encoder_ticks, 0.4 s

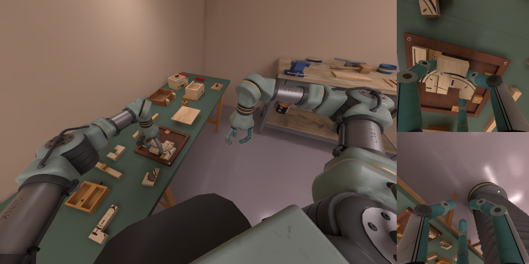R joints 93 68 -90 120 -124 112 37, 405 -347 170, 0 0 -100, -93 37 0, 39, tips 0 -25 146, 20 11 147, -30 17 147. L joints 81 -1 -92 45 -128 101 104, 617 10 57, 0 4 -100, 3 100 4, 71, tips 0 13 147, 50 -30 146, -50 -30 146. Torso joints 347. Base. Camera 102 -35 605, 66 -28 -70, -39 -92 0
3109,2822,1019,3412,634,3318,2472,39,0,-25,146,20,11,147,-30,17,147,2972,2041,1004,2564,594,3197,3228,71,0,13,147,50,-30,146,-50,-30,146,347,0,0,2048

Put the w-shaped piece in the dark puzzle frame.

3108,2823,1019,3411,634,3317,2471,38,0,-25,146,19,12,148,-30,18,147,2969,2042,1004,2566,592,3193,3231,56,0,3,142,41,-21,146,-41,-21,146,347,0,0,2048
